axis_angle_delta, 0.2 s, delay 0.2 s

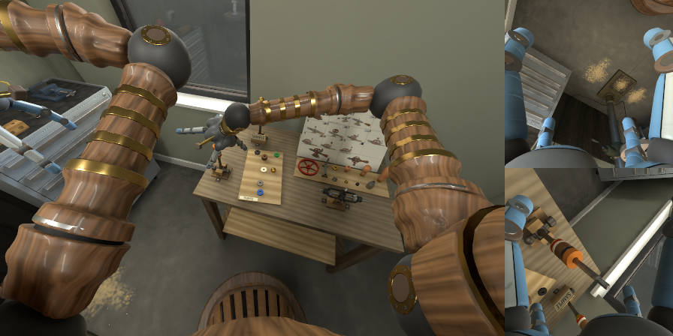R 704 101 216, 50 40 -77, 87 -21 45, 195, tips 0 -111 179, 141 0 162, 0 110 179, -146 0 158. L 490 532 427, 5 1 -100, -56 -83 -4, 195, tips 0 110 179, 110 0 179, 0 -110 179, -110 0 179. Camera 113 -7 761, 61 -7 -79, -10 -99 0

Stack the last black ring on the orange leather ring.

right position: 0.4 -2.3 0.2; rotation: -0.18 0.59 -0.78 4.3; gripper: 17.4; thumb: 0.0 1.5 0.0; index: 0.5 0.0 -0.4; middle: 0.0 -1.4 0.0; ring: 0.0 0.0 -0.1
left position: 0.0 0.0 0.0; rotation: 0.35 -0.94 -0.01 0.1
